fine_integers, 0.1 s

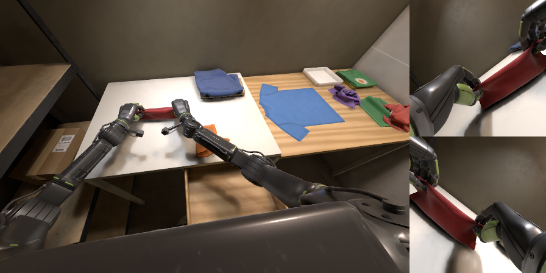R 643 66 859, 65 17 -75, 72 19 67, 0, tips 16 44 122, 20 61 126, 3 58 125, -12 52 122, -28 53 110. L 645 247 859, 65 -16 -75, -73 17 -67, 0, tips 17 -44 122, 22 -60 126, 4 -58 126, -12 -52 122, -28 -54 110. Base. Head -8 55. Camera 95 -8 1374, 57 -8 -82, -14 -99 0
64285,6637,85911,15829,20449,7820,6,1556,4419,12174,2014,6072,12629,318,5778,12542,-1234,5205,12157,-2784,5328,10950,64454,24663,85904,-16047,20293,-7783,0,1727,-4429,12193,2201,-6033,12600,433,-5750,12558,-1245,-5193,12184,-2799,-5372,10960,0,0,0,-1397,9592

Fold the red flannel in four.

62753,6613,84928,15879,20530,7702,0,1802,6535,11117,1967,4166,11855,420,5001,12167,-1234,5239,12156,-2791,5321,10951,62882,24650,84873,-16135,20395,-7678,0,1805,-6512,11197,1973,-4221,11885,445,-4906,12148,-1245,-5268,12181,-2790,-5412,10960,-1,2,1,-1394,9592
